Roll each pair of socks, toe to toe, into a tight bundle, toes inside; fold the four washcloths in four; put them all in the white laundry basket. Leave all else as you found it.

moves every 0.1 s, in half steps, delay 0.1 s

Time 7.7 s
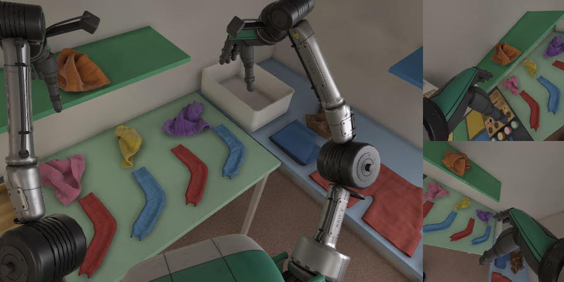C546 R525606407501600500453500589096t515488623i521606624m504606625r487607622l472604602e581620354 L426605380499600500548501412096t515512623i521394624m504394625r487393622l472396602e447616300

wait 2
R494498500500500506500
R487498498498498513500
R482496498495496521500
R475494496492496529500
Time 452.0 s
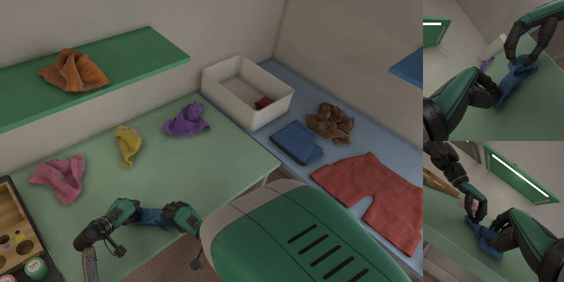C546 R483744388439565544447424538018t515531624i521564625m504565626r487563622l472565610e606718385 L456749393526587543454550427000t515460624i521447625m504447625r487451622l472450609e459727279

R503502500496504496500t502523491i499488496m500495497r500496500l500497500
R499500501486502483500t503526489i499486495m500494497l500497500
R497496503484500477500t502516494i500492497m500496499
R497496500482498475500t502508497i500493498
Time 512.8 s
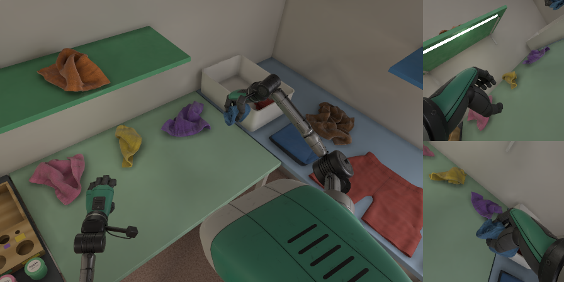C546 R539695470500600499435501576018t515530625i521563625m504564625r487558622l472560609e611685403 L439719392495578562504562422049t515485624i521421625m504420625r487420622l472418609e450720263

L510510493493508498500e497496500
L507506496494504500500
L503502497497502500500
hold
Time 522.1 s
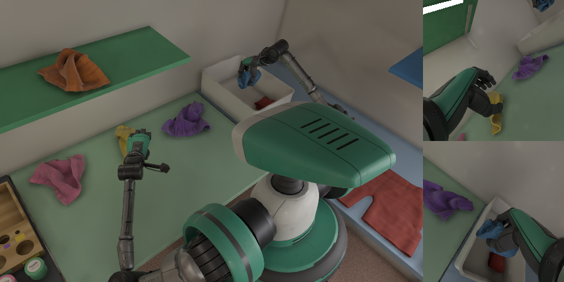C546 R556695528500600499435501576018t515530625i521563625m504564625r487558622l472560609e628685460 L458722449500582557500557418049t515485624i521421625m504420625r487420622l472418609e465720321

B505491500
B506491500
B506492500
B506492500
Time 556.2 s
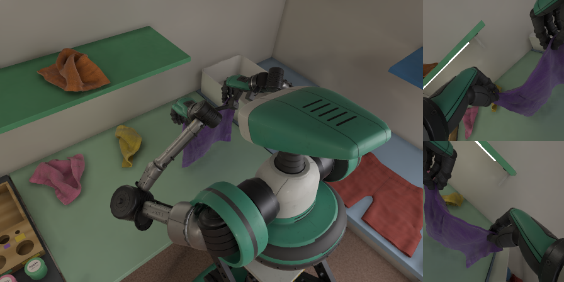C546 R530682476478596517424473559000t516538625i521552626m504552626r487547621l473549610e623696474 L495683446487596524545528415000t513462625i520448626m503451627r487453621l472451609e461696371

hold
hold
hold
hold
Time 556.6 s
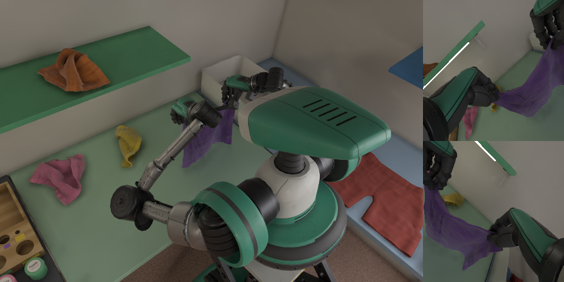C546 R530682476478596517424473559000t516538625i521552626m504552626r487547621l473549610e623696474 L495683446487596524545528415000t513462625i520448626m503451627r487453621l472451609e461696371

hold
hold
hold
hold
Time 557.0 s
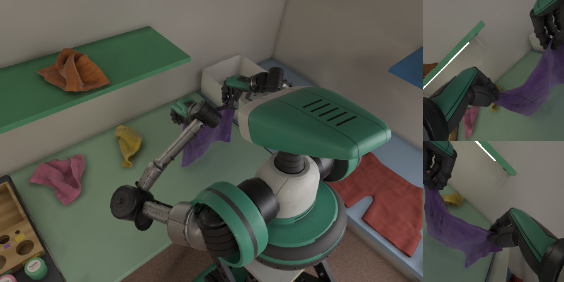C546 R530682476478596517424473559000t516538625i521552626m504552626r487547621l473549610e623696474 L495683446487596524545528415000t513462625i520448626m503451627r487453621l472451609e461696371

hold
hold
hold
hold
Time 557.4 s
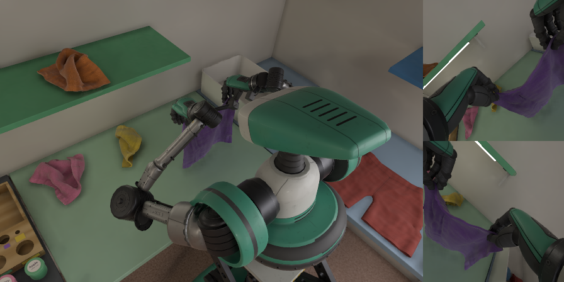C546 R530682476478596517424473559000t516538625i521552626m504552626r487547621l473549610e623696474 L495683446487596524545528415000t513462625i520448626m503451627r487453621l472451609e461696371

hold
hold
hold
hold
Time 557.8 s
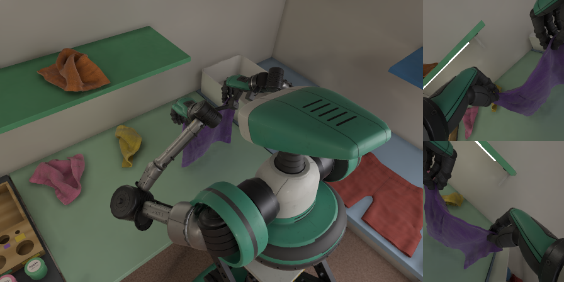C546 R530682476478596517424473559000t516538625i521552626m504552626r487547621l473549610e623696474 L495683446487596524545528415000t513462625i520448626m503451627r487453621l472451609e461696371

hold
hold
hold
hold
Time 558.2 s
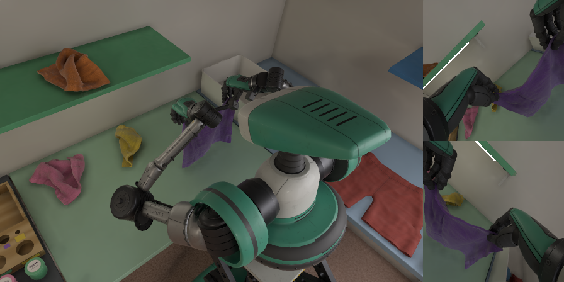C546 R530682476478596517424473559000t516538625i521552626m504552626r487547621l473549610e623696474 L495683446487596524545528415000t513462625i520448626m503451627r487453621l472451609e461696371

hold
hold
R498508507499500499500 L494508503497500500500
R498516513 L490516507
R497520517497500497500 L488520511496500498500
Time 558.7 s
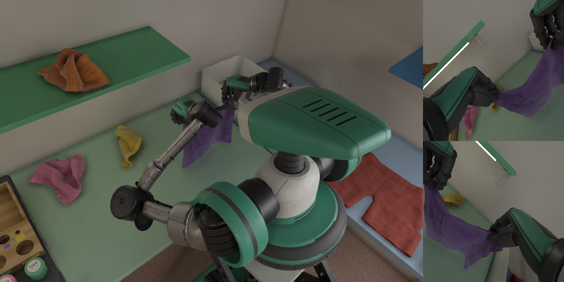C546 R530683477479596516424473559000t516538625i521552626m504552626r487547621l473549610e623697474 L494683446487596524545527415000t513462625i520448626m503451627r487453621l472451609e461697371

R494520517497500497500 L488518514496500498500
R489518518497500497500 L487518515497500497500
R488520519 L484520518
R485520522499500499500 L482520519499500499500
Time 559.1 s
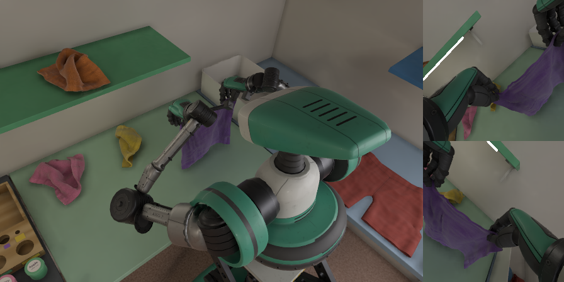C546 R529687481481597515423476560000t516538625i521552626m504552626r487547621l473549610e624698473 L492687449488597521546524414000t513462626i520448626m503451627r487453621l472451609e461698369

R484520521 L484520521
R482520522499500499500 L484520521497500500500
R482520522 L482520522
R482520522499500499500 L482522522499500499500
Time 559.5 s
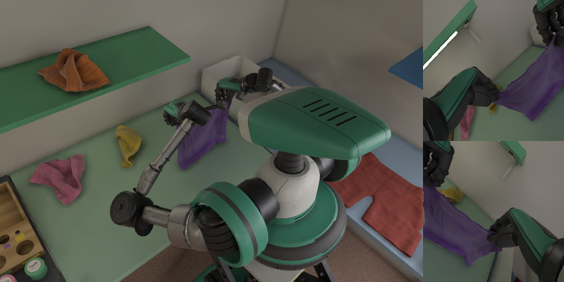C546 R525692485482597514423478560000t516538625i521552626m504552626r487547621l473549610e622699473 L488692453489597519546522414000t513462626i520448626m503451627r487453621l472451609e461700368

R482522522 L482522522
R481522523 L481524523
R481526523 L479524525
R479526525500500500500 L479526525500498500500
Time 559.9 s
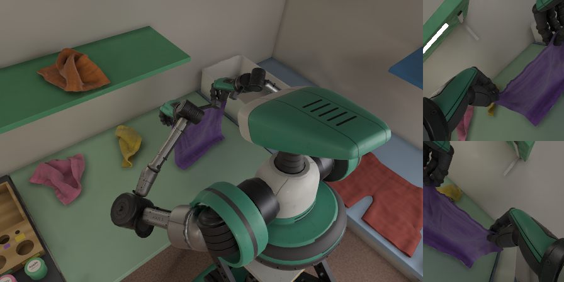C546 R521697490483598513423479560000t516538625i521552626m504552626r487547621l473549610e620701472 L484697458490598519546521414000t513462626i520448626m503451627r487453621l472451609e462701367

R479526525 L479526525
R479526525 L479526525500500500500
R481526526 L479528525
R479526525 L481528526
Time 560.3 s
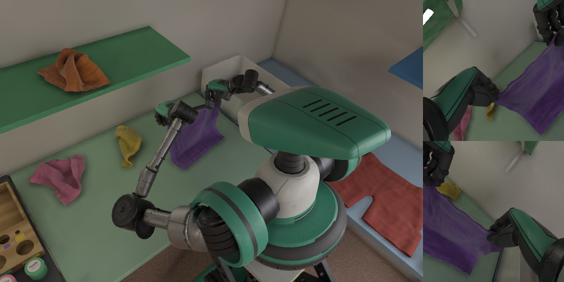C546 R517703496483598513423479560000t516538625i521552626m504552626r487547621l473549610e618703472 L479703464490598518547521414000t513462626i520448626m503451627r487453621l472451609e462702367

R479526525 L481526526
R479528525501500501500 L481526523
R481528523 L481528523503500500500
R482528522503500503500 L481528523504500502500
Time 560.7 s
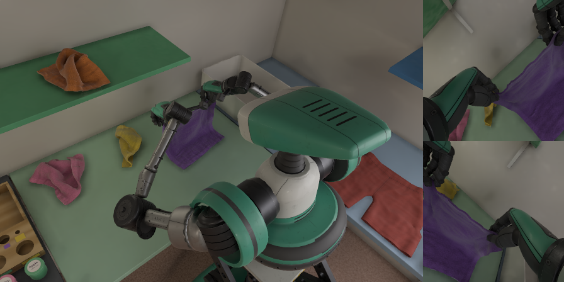C546 R512709501483598513422479560000t516538625i521552626m504552626r487547621l473549610e615705471 L474709469490598518546521414000t513462626i520448626m503451627r487453621l472451609e463704367

R482528522 L482528522e500502497
R482528522 L484528521503500500500
R481526523501500501500 L481528521503500500500
R481526523501502504500 L481528523
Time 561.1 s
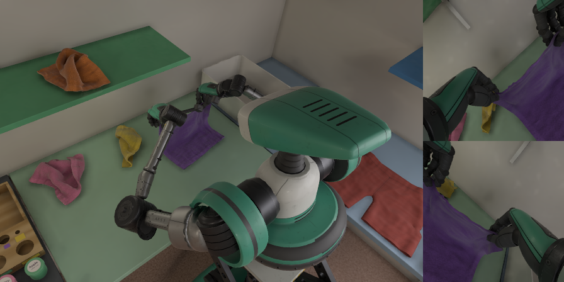C546 R508715506482597514423478559000t516538625i521552626m504552626r487547621l473549610e613707470 L470715474489597520546523414000t513462626i520448626m503451627r487453621l472451609e464705367

R482526519 L482526522503500503500
R490516512501500501500 L490516512
hold
hold
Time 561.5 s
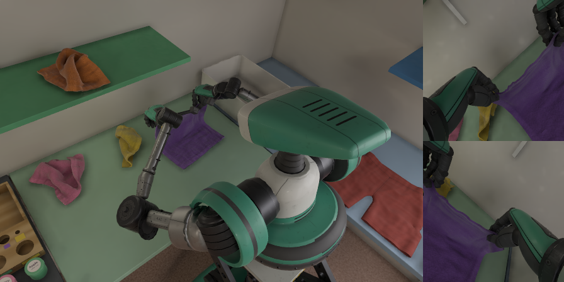C546 R505720510481597514423476559000t516538625i521552626m504552626r487547621l473549610e610708470 L467721478488597521546524414000t513462626i520448626m503451627r487453621l472451609e465706368

R501500499
hold
hold
hold
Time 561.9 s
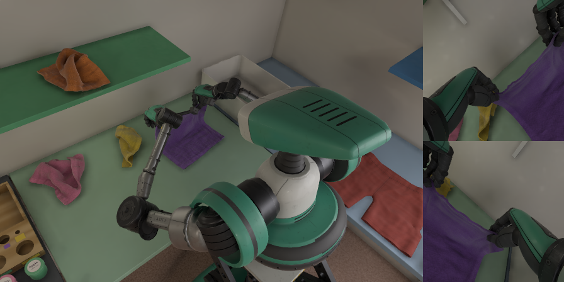C546 R505721510481597515423476559000t516538625i521552626m504552626r487547621l473549610e611708469 L467720478488597521546525415000t513462626i520448626m503451627r487453621l472451609e465706368

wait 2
R512502492507498507500 L512502489508498503500
R520504487512498516500 L522504480518496508500
R525506482514498517500 L528506474521496511500
R523506481514498517500 L528506474519496509500
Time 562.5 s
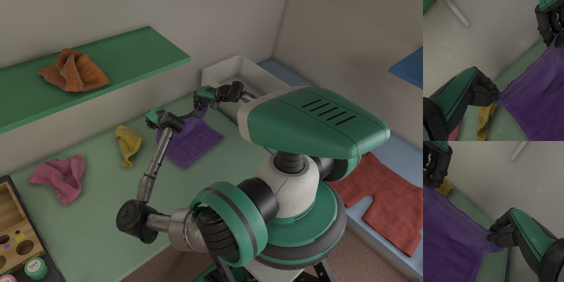C546 R506721509475595519424469557000t516538625i521552626m504552626r487547621l473549610e616710468 L469721476485595527546531417000t513462625i520448626m503451627r487453621l472451609e465708364

R520512481512496516500 L526510475515496508500
R520514484509496513500 L525514477514496506500
R519514485508498512500 L523514478512496508500
R519514485508498512500 L523516478512496508500
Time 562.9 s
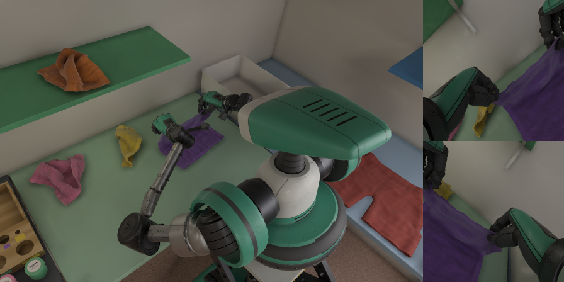C546 R511723506464589526427455552000t516538625i521552626m504552626r487547621l473549610e627712463 L474723471478590538546544423000t513462625i520448626m503451627r487453621l472451609e467714357

R519516485508498512500 L523516478512496508500e508516476
R518516484508498512500 L523516478512496508500e508514479
R517516486508498512500 L523516478511496506500
R519518485507496510500e531502474 L522518480511496506500
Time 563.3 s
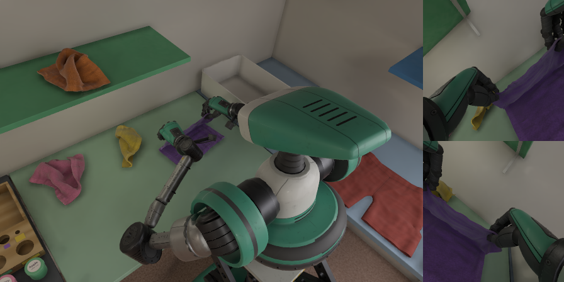C546 R514726502456584531431446548000t516538625i521552626m504552626r487547621l473549610e634714457 L479726467472584546545554429000t513462625i520448626m503451627r487453621l472451609e469718352

R519520485505496509500e529502473 L520520481510496507500
R517522486505498509500e524508470 L522522482508496506500
R516524488507498507500 L522524482507496504500
R516524488507498507500 L520524481507496504500
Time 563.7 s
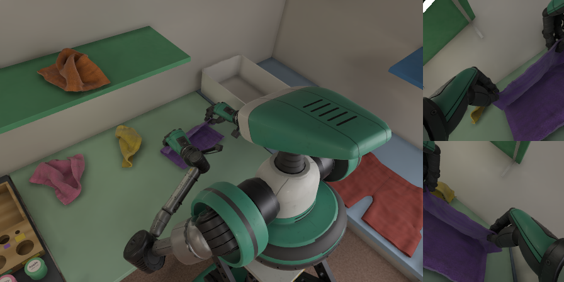C546 R518730499449579533434439544000t516538625i521553626m504552626r487547621l473549610e641715451 L484730463466579551544561434000t513462625i520448626m503451627r487453621l472451609e472721347

R516524488505498509500 L520524481508496506500
R515524486505498509500 L520524481508496506500
R516524488504498507500 L519526482508496506500
R515526489504498507500 L518526484507498504500
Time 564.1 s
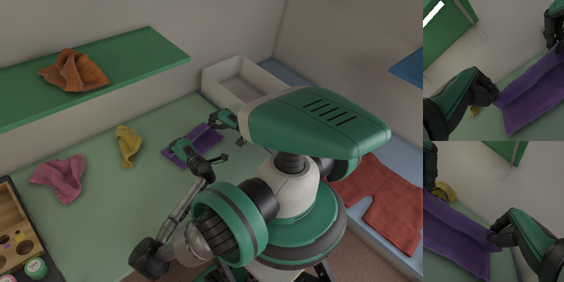C546 R521735497444575536437433540000t516539625i521553626m504552626r487547621l473549610e644718443 L488735459462575554543566439000t513462625i520448626m503451627r487453621l472451609e476725344

R513526491 L517526486506498503500
R510526490503498503500 L515526486
R509526492 L513528488500498500500
R509528492 L512526489500496500500
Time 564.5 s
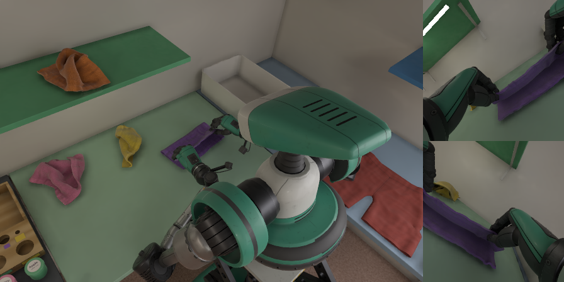C546 R524741495441572537439430537000t516539625i521553626m504552626r487547621l473549610e645721435 L492741456459572557542570442000t513462625i520448626m503450627r487453621l472451609e479727341

R510526493501498501500 L513526491e507504499
R510524493 L513526491501498501500
R506514495 L506514495
R501506499
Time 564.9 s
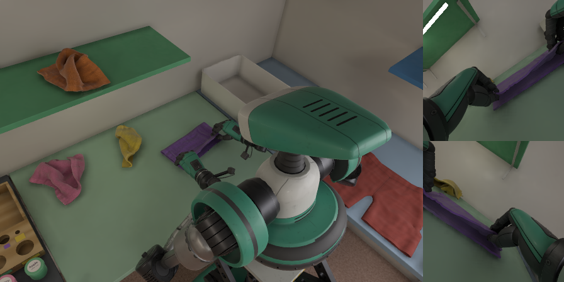C546 R526746493439571536439429536000t516539625i521553626m504552626r487547621l473549610e646723431 L495746454458571556543570444000t513462625i520448626m503450627r487453621l472451609e481728340

L499500499
hold
hold
hold
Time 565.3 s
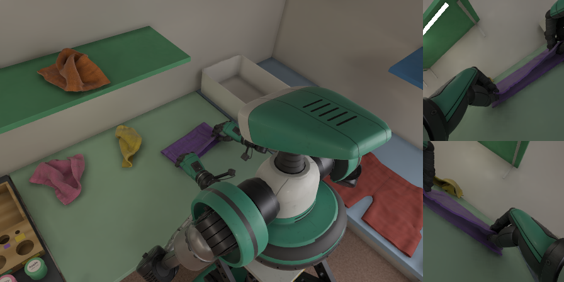C546 R526747493439571536439429536000t516539625i521553626m504552626r487547621l473549610e646723430 L495747454458571556543571444000t513462625i520448626m503450627r487453621l472451609e481729340

R500498500t501520493i499488496m500494497r500501500 L500498500t504479492i500511496m501507496l500499500
R500496500t500513495i500492497m500497498r500503501l499503500 L499496501t503485495i501507497m501503497r500498501l500497500
Rt499501498i500504500m500504499r500510501l499507500 Lt502498498i501496500m501493499r500492500l500492500
R499496501499500501500t499502499i500500499m500502499r500506500l500505500 L500496503t501497499i501500499m501497498r500494500l499495500
R499496501t498496499i500507499m500507499r501507500l500507500 L501496501t501504499i500495499m501493498r500493500l500492500
R499496501t499498500i500503499m500504500r500503500 L500496500t501502500i500498499m500497499l500496500
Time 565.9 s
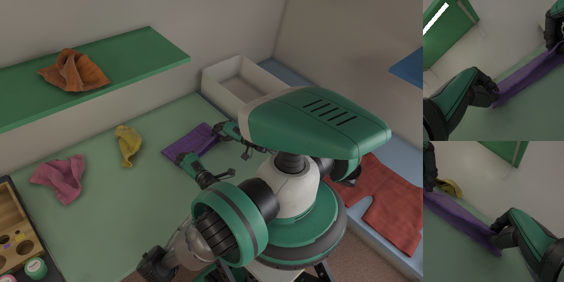C546 R526747493439571536439429536001t516539624i521555626m504554625r487554622l472554610e646723431 L495746454458571556543570444000t514461624i521445626m504446626r487447621l472445609e481729340

R500496500t499492499i500509498m500508500r500508500l499509500 L500496500t501508500i499492499m500492500r500492500l500493500
R499496499t500497500i500503500m500503501r500504500l500505500 L499496501t501504500i500497500m500497501r500496500l500496500
R501496499t500493500i500506500m500506500r500508500l500507500 L501494499t500507500i500493501m500493501r500492500l500492500
R504496496t500496500i500503501m500503500r500505500 L503494494t500503500i500498501m500498500r500496500l501496500
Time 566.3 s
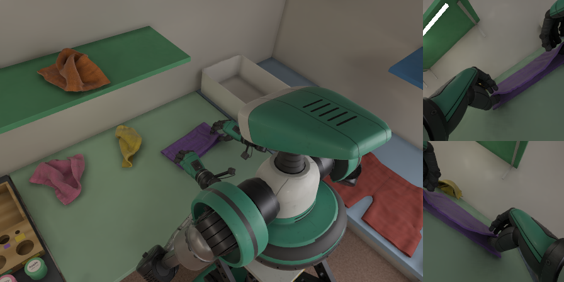C546 R526746493439571536439429536013t515533624i521562624m504561625r487560622l472562610e646722431 L495746454458571556543570444012t515467624i521439625m504439625r487440621l472438609e481729340

R507494496t500494500i500505500m500506500r500507500l500506500 L504496493t500506500i500494500m500494500r500493500l501493500
R507494496t500498500i500502500m500502500r500502500l500503500 L504496493t500502500i500499500m500499500r500498500l500499500
R510494493t500496500i500503500m500504500r500503500l500504500 L507496490t500505500i500496500m500496500r500496500l500496500
R516496491i500503500r500502500 L510496485t500502500i500498500m500498500r500498500l500498500
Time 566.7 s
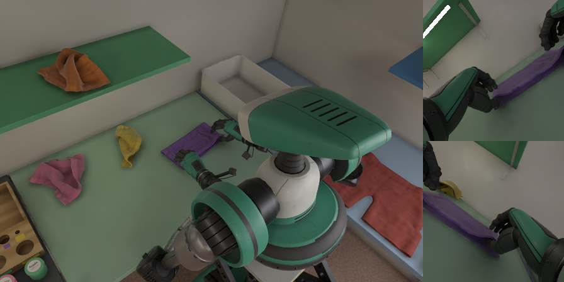C546 R527745492439571536439429536023t515528624i521566625m504566625r487567622l472568610e647722431 L495745453458571556543571444022t515472624i521435625m504434625r487434621l473432609e481729339

R519496488t500497500m500503500r500503500l501503500 L513496482t500504500i500496500m500496500r500497500l500496500
R519496488t500497500i500503500m500502500r500503500l501503500 L513496482t500502500i500498500m500498500l500498500
R517496489 L512496483t500503500i500497500m500497500r500497500l500498500
R516496491 L510494485
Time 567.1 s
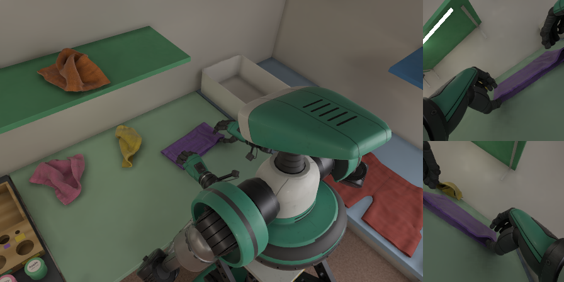C546 R531744490439571536439429536029t515525624i521569625m504569625r487570622l473572610e650720428 L498744450458571556543570444029t515475624i521431626m504431625r487431621l472429609e482729337

R510498493 L507496490499498501500t500501500i500499500m500499500l500499500
hold
L500500500500500500500
hold
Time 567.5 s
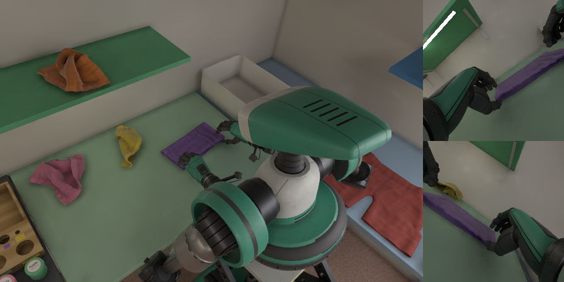C546 R533744489439571536439429536032t514523624i521570625m504570625r487571622l473573610e652719426 L500743448457571556543570444032t515477624i521430626m504430625r487429621l473428609e482729336

R500496500500498500500t501498500i500501500m500502500r500502500l500502500 L499498499
R497488500497488494500 L495490494499502499500
R494478500496480490500t500497500i500503500m500503500r500503500l500503500 L488480490
R493474501496476487500 L485476490497502497500
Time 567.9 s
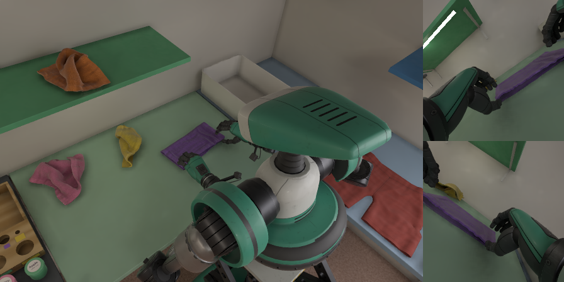C546 R533743489439572533437430535034t515522624i521571625m504571625r487572622l473574610e654716430 L499743447458571556543570443032t515477624i521430626m504430625r487429621l473428609e482729335

R492474500493474487500t500497500i500503500m500503500r500502500l500503500 L483476488497502497500e478486491
R490474498493474487500i500502500r500502500 L482476487496502498500e476484489
R489478500493476487500t500497500i500502500m500503500r500502500l500502500 L482478487496502498500t500501500i500499500m500499500r500499500l500499500e481484488
R490486498496482490500r500502500 L485484490
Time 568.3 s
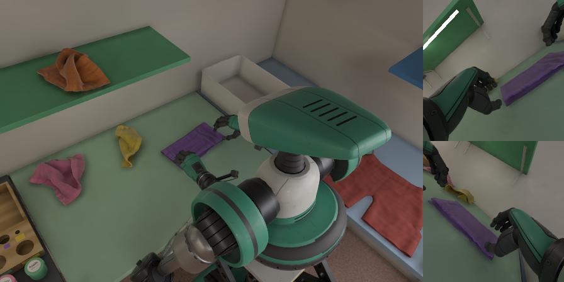C546 R531738488441578519425438524040t515519624i521574625m504574625r487575622l473577610e656696451 L496738444460573555543568441032t515477624i521430626m504430625r487429621l473428609e477726333

R493492498499488493500i500501500 L489492494499500499500l500499500
R494496500500492494500 L493496496
R494496500502492496500 L493494496499502499500
R490498495500490497500 L490496495
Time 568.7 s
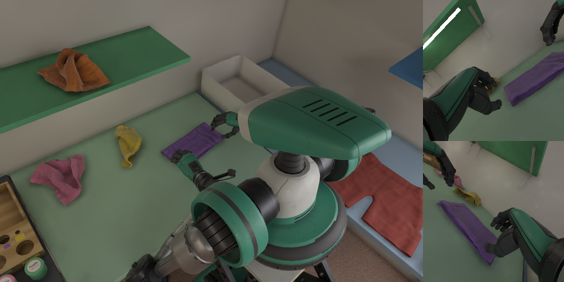C546 R529736488445582512419443517043t515517624i521576625m504576625r487577622l473578610e653684461 L493735443461574554544567440033t515477624i521429626m504429625r487428622l472427609e475724331

R490496495499490496500 L490496495
R497496503500494494500 L492496497
R504498507 L494496497
hold
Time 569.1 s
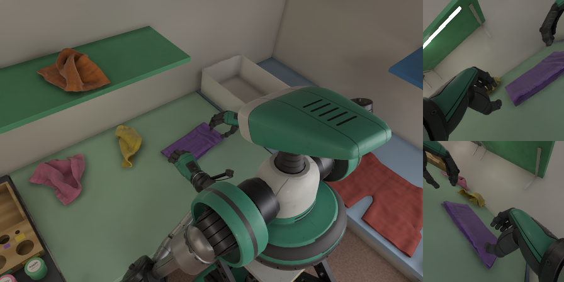C546 R528735488447584509417446512044t515517624i521576625m504576625r487577622l473578610e650678465 L491735442462575554544566439033t515477624i521429626m504429625r487428622l472427609e474723329

hold
hold
hold
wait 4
R500500497
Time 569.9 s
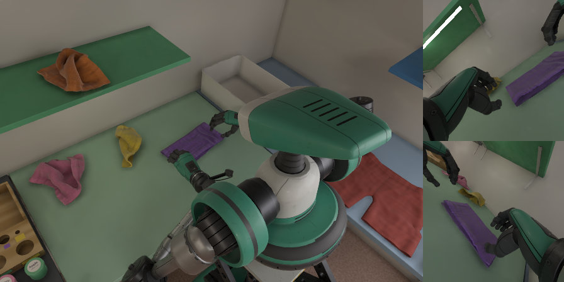C546 R528735488447584509417446512044t515517624i521576625m504576625r487577622l473578610e650677465 L491734442462575554544566439033t515477624i521429626m504429625r487428622l472427609e474722329

R500500497500498500500
hold
Re500498500
R500500500e503512494
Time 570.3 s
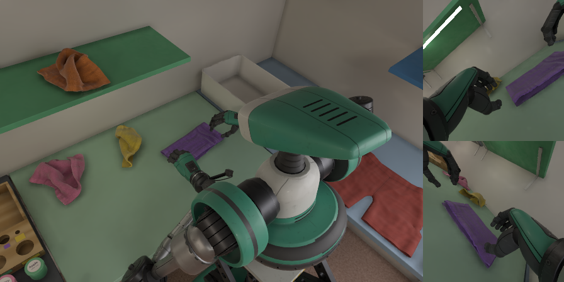C546 R528735488447584509416446511044t515517624i521576625m504576625r487577622l473578610e650677466 L491734442462575554544566439033t515477624i521429626m504429625r487428622l472427609e474722329

Re504518493
Re506524489
Re509532486
R496498501500498497500i500501500m500501500r500501500l500501500e508542485 L496498498t500501500i500499500m500499500r500499500l500499500
R487498501502486490500e477474522 L482494492497502500500
R475496499501474483500t500498500i500502500r500501500l500502500e485570495 L469488488496504498500t500502500i500498500m500498500r500498500l500498500
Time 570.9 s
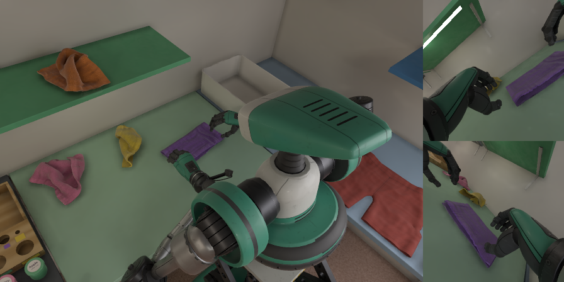C546 R528736487447584509416446511044t515517624i521576625m504577625r487577622l473579610e650677466 L490734441462575554544566439034t515478624i521428626m504428625r487427622l472426609e473722329

R467492500502464476500r500501500e472592496 L462488486497504497500
R474510508503462462500i500502500m500502500r500502500l500502500 L464486485497502497500t500502500i500498500m500498500l500498500
R484526526505466449500 L464488485497502497500
R487534542508474446500t500498500r500502500l500502500 L464488485496504498500t500502500i500498500m500498500r500498500l500498500
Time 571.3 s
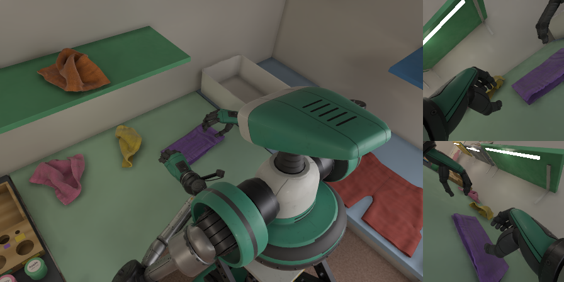C546 R520730481446584496417446489047t515516624i521578625m504578625r487579622l473581610e646683467 L483732438464577553543564436038t514480624i521426626m504426625r487426622l472424609e468717324

R483524538507478455500i500501500 L464490485496504498500
R476502512504474475500i500502500m500501500 L462488486497502497500t501503500i500498500m500498500r500498500l500498500e475458476
R473496495502470482500r500501500 L462488486497502497500
R473500495503470483500 L462488486
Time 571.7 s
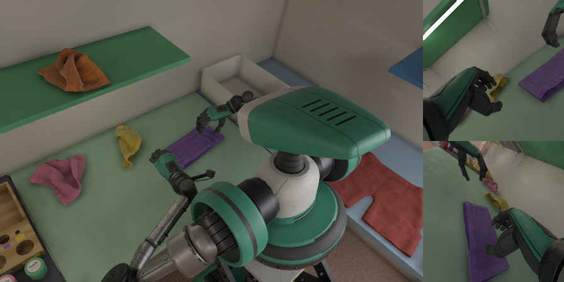C546 R517735487472596492409471471050t515514624i521580625m504579625r487580622l473582610e632696471 L475729435467579552543561434043t515482624i521424626m504424626r487424622l472422609e463708318

R472506493506470486500 L458494487499504499500
R472510493509472486500 L454496488
R472512493509472486500 L452498490497502500500
R473514492509470486500 L452498490497502500500
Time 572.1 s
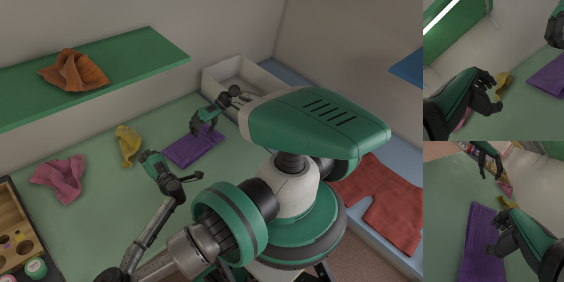C546 R512737485485599492415483451051t515514624i521580625m504580625r487581622l473582610e617698474 L466728432469580551542560432044t515483624i521424626m504424626r487424622l472422609e460700312

R473516492510470488500 L452498490499502499500
R472516493510472488500 L452500490499502499500
R475518493510472488500 L454500491499502499500
R480524494509476489500 L456498491499502499500
